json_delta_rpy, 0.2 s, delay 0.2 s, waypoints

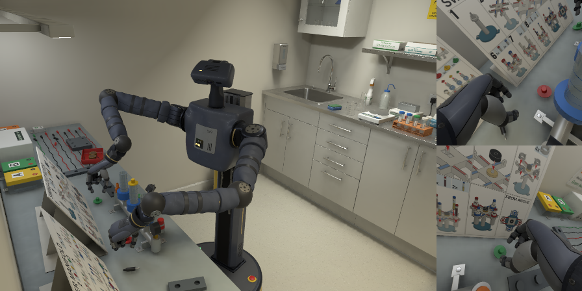R 530 -235 59, 15 14 -98, 69 -73 0, 18, tips 15 24 124, 15 70 125, 6 43 74, -10 40 66, -21 39 59. L 675 137 58, -16 -14 -98, -68 73 0, 17, tips 15 -24 125, 15 -70 126, 6 -43 74, -10 -40 66, -21 -39 59. Base. Camera 1217 929 793, -73 -57 -38, -63 78 4

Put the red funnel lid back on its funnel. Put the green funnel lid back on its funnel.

{"right": {"position": {"x": -0.2, "y": -0.6, "z": 0.3}, "grip": 0.18, "thumb": {"thumb_x": -0.1, "thumb_y": -0.3, "thumb_z": -0.8}, "index": {"index_x": -0.1, "index_y": 0.2, "index_z": 0.0}, "middle": {"middle_x": -0.3, "middle_y": 0.1, "middle_z": 0.6}, "ring": {"ring_x": 0.2, "ring_y": 0.2, "ring_z": -0.3}, "little": {"little_x": 0.0, "little_y": 0.1, "little_z": -0.9}}, "left": {"position": {"x": -21.7, "y": -25.3, "z": 2.5}, "rotation": {"roll": 0.0, "pitch": 0.0, "yaw": -17.3}, "thumb": {"thumb_x": 0.1, "thumb_y": 0.3, "thumb_z": 0.1}, "index": {"index_x": 0.6, "index_y": -0.5, "index_z": -0.1}, "middle": {"middle_x": -0.1, "middle_y": -0.1, "middle_z": 0.2}, "ring": {"ring_x": 0.0, "ring_y": -0.2, "ring_z": 0.4}, "little": {"little_x": 0.3, "little_y": 0.0, "little_z": 0.0}}}
